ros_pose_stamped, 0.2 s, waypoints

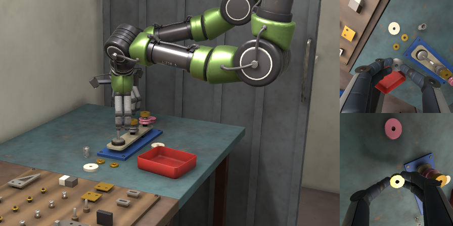R 648 -146 58, -16 5 -99, -95 28 17, 19, tips 0 -19 144, 12 17 144, -12 18 145. L 515 135 125, 1 0 -100, 52 -85 1, 15, tips 0 17 144, 12 -15 147, -12 -16 147. Base. Camera -99 1277 560, 37 -88 -30, -92 -39 2
right_pose: {position: {x: 0.6479, y: -0.1462, z: 0.0585}, orientation: {x: 0.598, y: -0.797, z: -0.069, w: 0.051}}
right_gripper: {position: 0.0189}
right_thumb: {thumb_x: 0.0000, thumb_y: -0.0186, thumb_z: 0.1436}
right_index: {index_x: 0.0115, index_y: 0.0171, index_z: 0.1444}
right_middle: {middle_x: -0.0115, middle_y: 0.0177, middle_z: 0.1449}
left_pose: {position: {x: 0.5147, y: 0.1346, z: 0.1249}, orientation: {x: 0.963, y: 0.270, z: 0.003, w: 0.002}}
left_gripper: {position: 0.0151}
left_thumb: {thumb_x: 0.0000, thumb_y: 0.0167, thumb_z: 0.1444}
left_index: {index_x: 0.0115, index_y: -0.0152, index_z: 0.1466}
left_middle: {middle_x: -0.0115, middle_y: -0.0159, middle_z: 0.1470}
base: {forward: 0.0000, left: 0.0000, turn_left: 0.000}

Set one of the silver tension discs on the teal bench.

right_pose: {position: {x: 0.6483, y: -0.1463, z: 0.0585}, orientation: {x: 0.598, y: -0.797, z: -0.069, w: 0.051}}
right_gripper: {position: 0.0034}
right_thumb: {thumb_x: 0.0000, thumb_y: 0.0083, thumb_z: 0.1306}
right_index: {index_x: 0.0115, index_y: -0.0040, index_z: 0.1353}
right_middle: {middle_x: -0.0115, middle_y: -0.0062, middle_z: 0.1331}
left_pose: {position: {x: 0.4922, y: 0.1642, z: 0.0742}, orientation: {x: 0.963, y: 0.271, z: 0.002, w: 0.000}}
left_gripper: {position: 0.0004}
left_thumb: {thumb_x: 0.0000, thumb_y: -0.0122, thumb_z: 0.1285}
left_index: {index_x: 0.0115, index_y: 0.0090, index_z: 0.1346}
left_middle: {middle_x: -0.0115, middle_y: 0.0091, middle_z: 0.1355}
base: {forward: 0.0001, left: 0.0000, turn_left: 0.000}
